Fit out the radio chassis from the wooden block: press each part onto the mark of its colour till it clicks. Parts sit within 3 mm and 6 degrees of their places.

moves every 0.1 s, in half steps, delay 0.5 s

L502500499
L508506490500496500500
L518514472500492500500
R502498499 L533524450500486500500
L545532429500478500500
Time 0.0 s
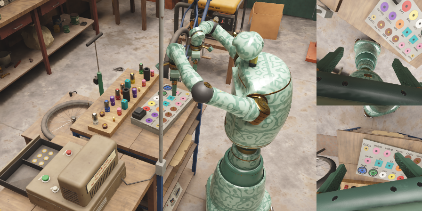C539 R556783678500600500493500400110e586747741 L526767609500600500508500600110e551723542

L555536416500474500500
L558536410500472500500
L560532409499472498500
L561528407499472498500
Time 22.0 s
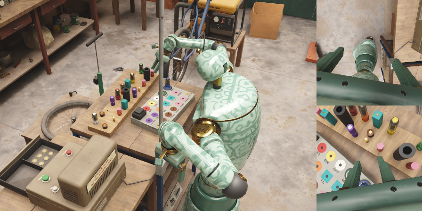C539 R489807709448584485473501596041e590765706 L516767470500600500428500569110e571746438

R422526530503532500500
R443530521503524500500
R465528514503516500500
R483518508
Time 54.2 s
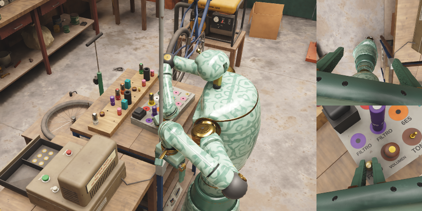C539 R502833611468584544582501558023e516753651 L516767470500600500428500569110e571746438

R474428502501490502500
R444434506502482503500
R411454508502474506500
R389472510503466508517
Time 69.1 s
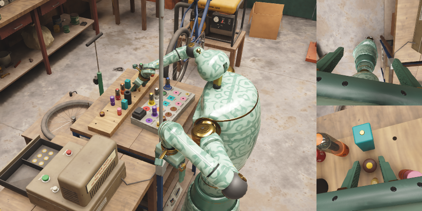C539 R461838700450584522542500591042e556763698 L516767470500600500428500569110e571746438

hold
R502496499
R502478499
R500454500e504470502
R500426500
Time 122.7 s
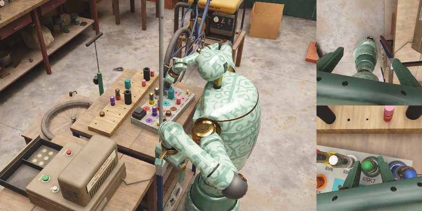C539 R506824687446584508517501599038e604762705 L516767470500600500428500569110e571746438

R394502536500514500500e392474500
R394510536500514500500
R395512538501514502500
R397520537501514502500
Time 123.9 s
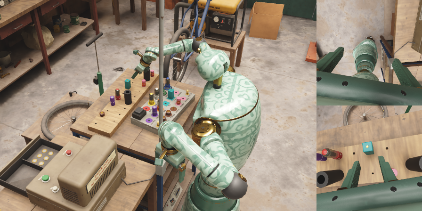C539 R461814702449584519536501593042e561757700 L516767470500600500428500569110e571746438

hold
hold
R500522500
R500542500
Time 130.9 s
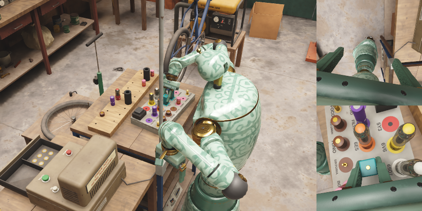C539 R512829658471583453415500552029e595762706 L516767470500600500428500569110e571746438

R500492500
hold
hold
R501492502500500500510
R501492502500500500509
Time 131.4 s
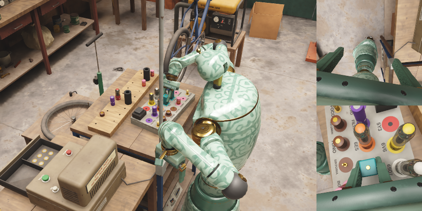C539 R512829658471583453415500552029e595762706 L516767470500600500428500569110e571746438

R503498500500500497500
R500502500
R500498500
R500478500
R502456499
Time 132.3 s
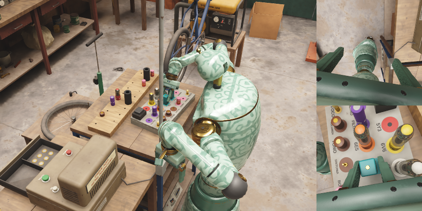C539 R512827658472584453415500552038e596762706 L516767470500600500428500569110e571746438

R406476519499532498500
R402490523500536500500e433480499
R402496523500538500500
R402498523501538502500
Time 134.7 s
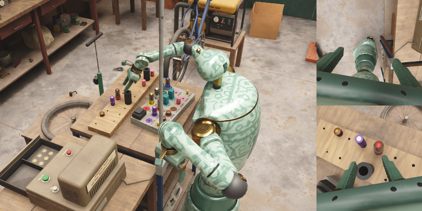C539 R451814670446584490483501599056e550756695 L516767470500600500428500569110e571746438

hold
hold
R503520500
R503540500
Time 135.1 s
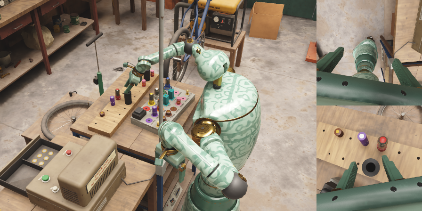C539 R453815666446584494491501600056e550755695 L516767470500600500428500569110e571746438

R501548502e492516496
R500544500
R500530500
R502520499
hold
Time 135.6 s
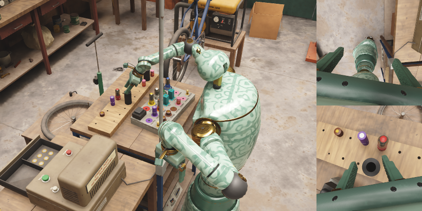C539 R453818666446584494491501600056e550758695 L516767470500600500428500569110e571746438

hold
hold
R501498502502500499460
R501500502502500499460
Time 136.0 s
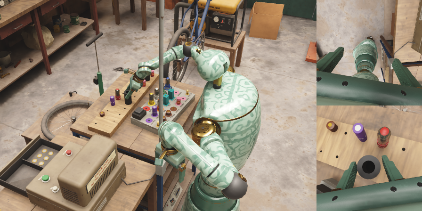C539 R453826666446584494490501600056e549760694 L516767470500600500428500569110e571746438

R500500500500500500460
R502500499500500500490
R502488499500500500490
R502468499500500500490
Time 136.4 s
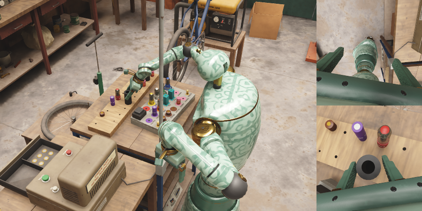C539 R453827666446584494490500600048e549760694 L516767470500600500428500569110e571746438

R513448507498498501500
R540440519500492500500
R563440532500484500500
R575444538500480500500
R580450542500480500500
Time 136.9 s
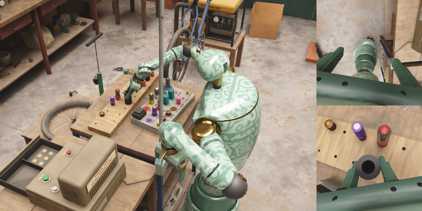C539 R453825666446584495490500600043e549759694 L516767470500600500428500569110e571746438

R583454542499480498500
R586458542499478498500
R587460544499478498500
R585460545498478501500
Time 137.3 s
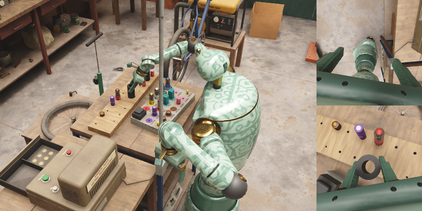C539 R462813671446584491483500599043e563754700 L516767470500600500428500569110e571746438

R587462544498478501500
R588464546500478500500
R588468546500478500500
R589472547499478498500
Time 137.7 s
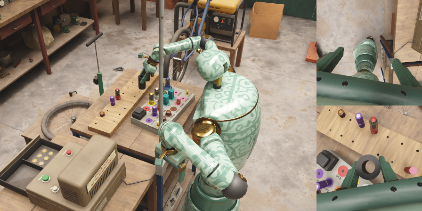C539 R479804680448584483469500595043e582754705 L516767470500600500428500569110e571746438

R589476547499478498500
R576496540500482500500
R547528525500488500500
R521546511
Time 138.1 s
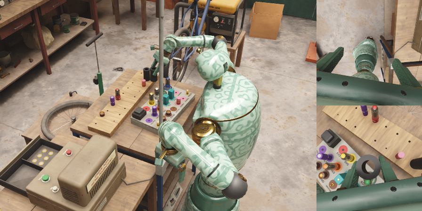C539 R495797689450583476457500590043e596756706 L516767470500600500428500569110e571746438

R506540505
R501524502
hold
hold
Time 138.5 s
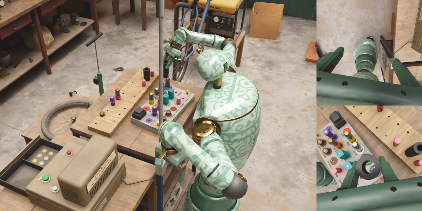C539 R513793698454583469444500583043e609760704 L516767470500600500428500569110e571746438

hold
hold
hold
R501498502
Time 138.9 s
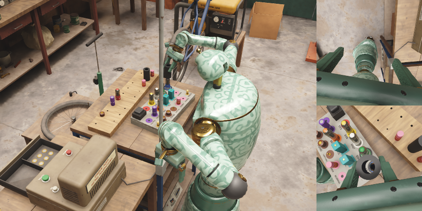C539 R515801700455584468442500582043e612762703 L516767470500600500428500569110e571746438

R500502503
R500522503
R498546501
R500566500
R500572500
R501562502
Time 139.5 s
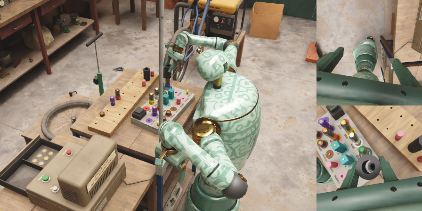C539 R516801700455584468442500582043e612762703 L516767470500600500428500569110e571746438

R501542502
R500532500
R500528500
R502518499
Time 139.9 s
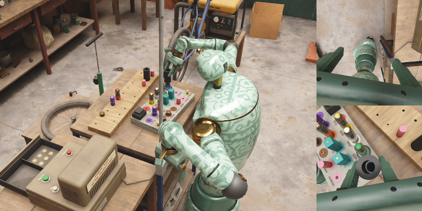C539 R515811700455584468442501582043e611762703 L516767470500600500428500569110e571746438

R500506500
hold
hold
R499510498
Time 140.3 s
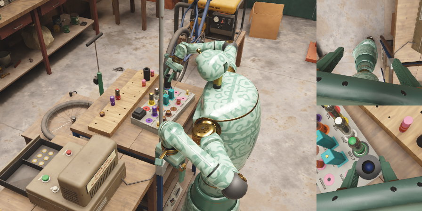C539 R515821700455584468442500582043e611763703 L516767470500600500428500569110e571746438

R498520497
R496528498
R496532498
R497522500
R500512500
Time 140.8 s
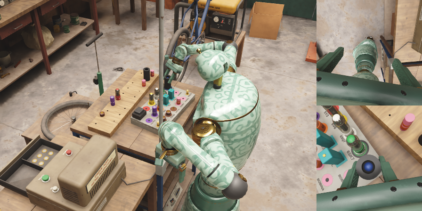C539 R515822700455584468442500582043e610763703 L516767470500600500428500569110e571746438

R501510502
hold
hold
R498508501
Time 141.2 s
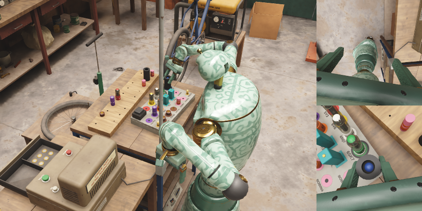C539 R515823700454583468442499582043e610763704 L516767469500600500428499569110e571746438

hold
R501502502
R502496503
R502494503
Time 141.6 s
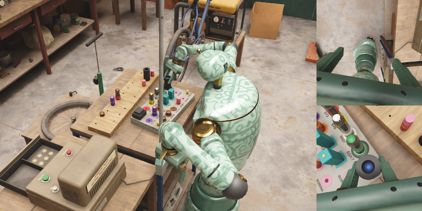C539 R515823700454583468442500582043e611763703 L516767470500600500428500569110e571746438

hold
R502494503500500497500
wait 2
R502494503500500497510
R502494503500500497509
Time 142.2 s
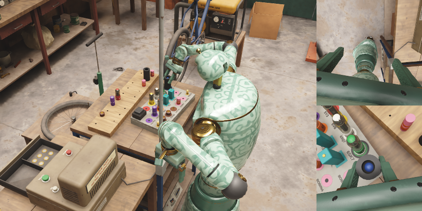C539 R515823700455583468442500581043e611763703 L516767470500600500428500569110e571746438

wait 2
R499496498
R500476500
R500454500500502500500
R491432507500506500500
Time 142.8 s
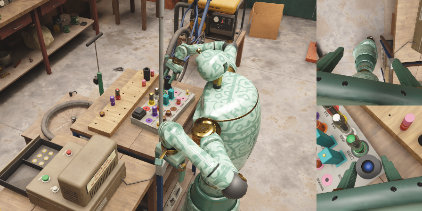C539 R516822700455584468442500582052e611763703 L516767470500600500428500569110e571746438

R476424518500512500500
R453446537500524500500
R434476551500534500504
R425498560500538500500
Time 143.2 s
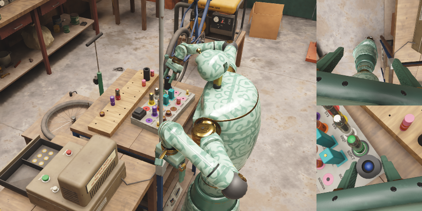C539 R515820700456584468442500582052e611763703 L516767470500600500428500569110e571746438

R425506563500540500500
R425512563500540500500
R425516563501540502500e430488504
R430524559501540502500
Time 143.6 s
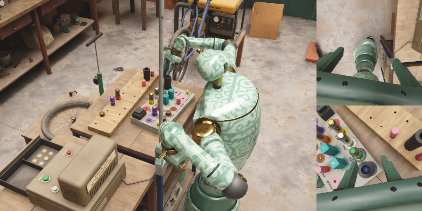C539 R510807704453584473450500587052e608761704 L516767470500600500428500569110e571746438

R436526555503536500500
R453532541502526499500
R471532528503518500500
R487522513
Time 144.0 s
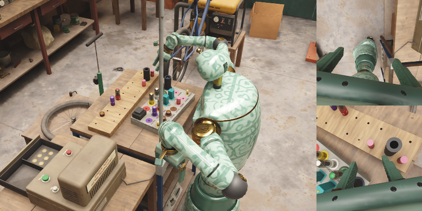C539 R493808718447584488479501598056e591759706 L516767470500600500428500569110e571746438

hold
R501502502500500500500
hold
hold
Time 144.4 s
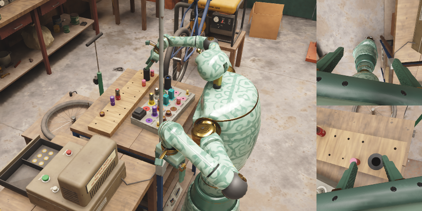C539 R482812728446584499500501600056e581758705 L516767470500600500428500569110e571746438

R500518503
R501538507
R501548504
R501544502
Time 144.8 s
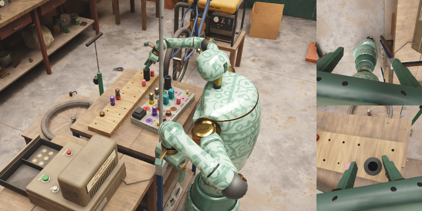C539 R480815729446584502504500600056e578759705 L516767470500600500428500569110e571746438

R501532502
R501518502
hold
hold
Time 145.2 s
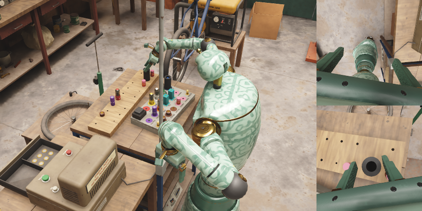C539 R480819730446584502503500600056e578761705 L516767470500600500428500569110e571746438

R502498499500500500460
R502500499500500500460
R500500500500500500460
R500500500500500500490
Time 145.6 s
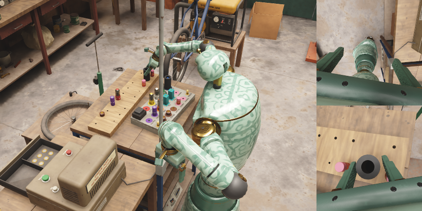C539 R480827730446584502503500600056e577763705 L516767470500600500428500569110e571746438

R500496500500500500490
R500480497500500500490
R504458492500498500500
R518442471500490500500
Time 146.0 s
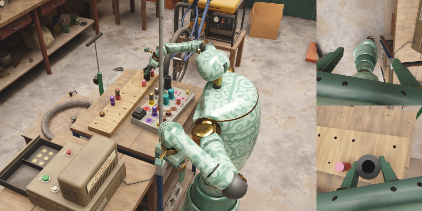C539 R480827730446584502503500600044e577763705 L516767470500600500428500569110e571746438

R531436448500484500500
R539436432500478500500
R545440425498474501500
R547444421497472500500
R548448418499472498500
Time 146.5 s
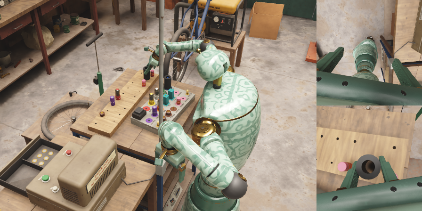C539 R481821729446584501502500600044e580761705 L516767470500600500428500569110e571746438

R549450416499472498500
R551452415500470500500
R551456412500470500500
R551466415499470498500
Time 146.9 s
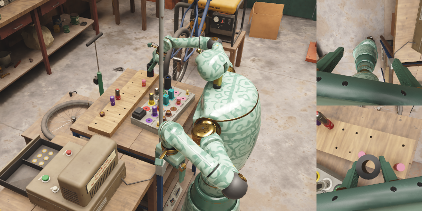C539 R489808715445583493487500599044e592758706 L516767470500600500428500569110e571746438

R539492432497476500500
R527520454497484500500
R514530476499492498500
R507526492
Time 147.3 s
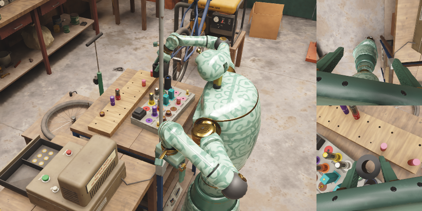C539 R498799700448584484470499595044e599758705 L516767470500600500428500569110e571746438

R502516499
R500506500
hold
hold
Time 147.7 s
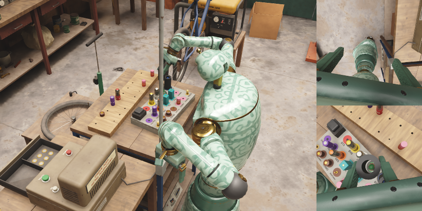C539 R506797686451584475455500589044e605759705 L516767470500600500428500569110e571746438

R498498501
R495502504
R497522502
R498546501
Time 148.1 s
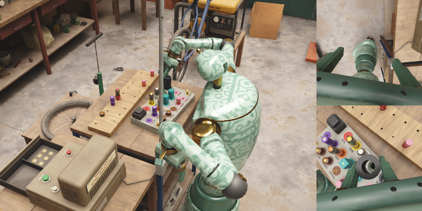C539 R507801685452584474454501589044e606760704 L516767470500600500428500569110e571746438

R501566502
R501572502
R500560500
R500542500
R500532500
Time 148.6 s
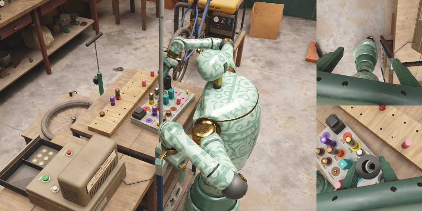C539 R506804686452584474453501588044e605760705 L516767470500600500428500569110e571746438

R501530502
R501518502
R503510500
hold
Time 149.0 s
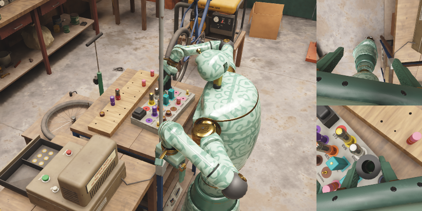C539 R506817686452584474453501588044e605762705 L516767470500600500428500569110e571746438

R503510500500500500500
hold
hold
R503502500
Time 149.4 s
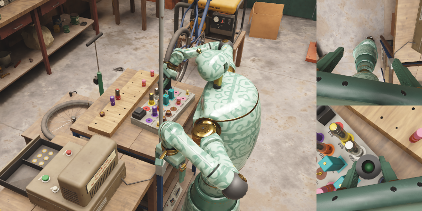C539 R506821686452584474453500588044e604762705 L516767470500600500428500569110e571746438

R503494500
R502490499
R500494497
R500504497
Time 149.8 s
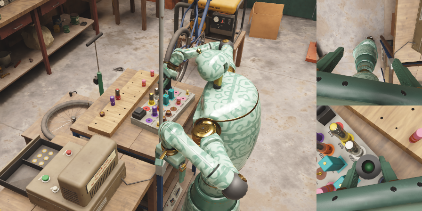C539 R506821686451583474453500588044e605762705 L516767470500600500428500569110e571746438

R500512500
R500510500
R502504499
hold
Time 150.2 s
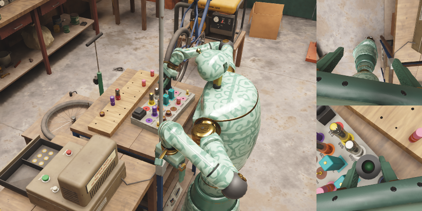C539 R506820686452584474453500588044e605762705 L516767470500600500428500569110e571746438

hold
R500500500
R500502500
hold
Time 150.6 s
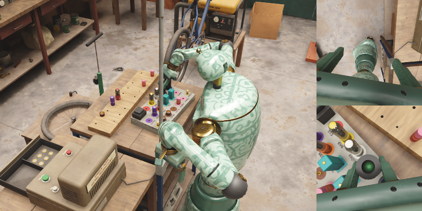C539 R506822686452584474453500588044e605762705 L516767470500600500428500569110e571746438

hold
R499510498
R496520498
R496526498
R496532498
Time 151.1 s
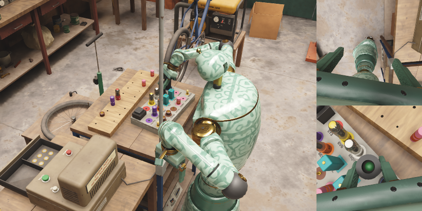C539 R506822686452584474453500588044e605762705 L516767470500600500428500569110e571746438

R497522500
R499510498
R499508498
R499508498
hold
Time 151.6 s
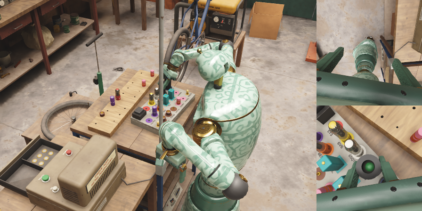C539 R506823686450583475453499589044e605762705 L516767470500600500428500569110e571746438

hold
R500500500
R502494499
hold
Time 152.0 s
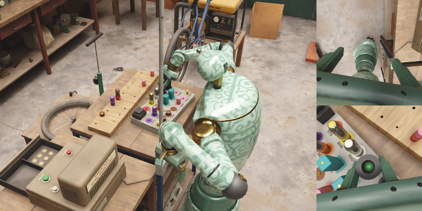C539 R506823686450583474454499589044e605763705 L516767470500600500428500569110e571747438

R502492499
hold
hold
R500492500499500498510
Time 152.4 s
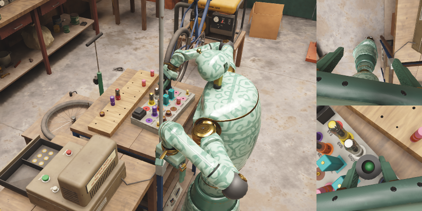C539 R506823686450583475453499588044e605763705 L516767470500600500428500569110e571746438

R502492499499500498509
hold
R503502500
R501492502
R500472500
